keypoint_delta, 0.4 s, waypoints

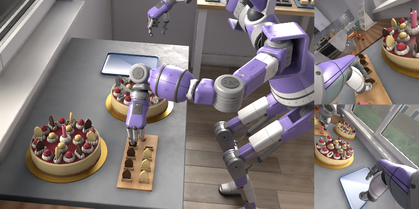R 33 784 1599, 0 100 0, -90 0 -44, 25, tips 15 19 125, 15 75 126, 6 43 74, -10 40 66. L -44 905 1033, 1 100 0, 8 0 100, 4, tips 15 -32 124, 16 -59 126, 7 -44 74, -10 -40 66. Base. Camera 1756, 2 59 81, 100 -4 0

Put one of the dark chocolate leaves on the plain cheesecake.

R500499500496501498505500501t500500500i500500500m500500499r500500500 L500502501500500494500500502t500495500i501507500m500500500r500500500 B500500500
